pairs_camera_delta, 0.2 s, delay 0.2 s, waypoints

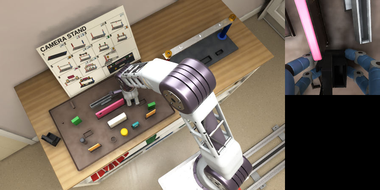R -62 11 1139, -1 34 94, -36 -88 32, 41, tips 18 -28 147, 18 29 147, -18 30 146, -18 -29 146. Camera 1097, 0 -34 -94

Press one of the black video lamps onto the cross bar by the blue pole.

position x=+0 y=+0 z=+0 grip=-18 thumb thumb_x=+0 thumb_y=+22 thumb_z=-9 index index_x=+0 index_y=-33 index_z=-14 middle middle_x=+0 middle_y=-34 middle_z=-13 ring ring_x=+0 ring_y=+33 ring_z=-14
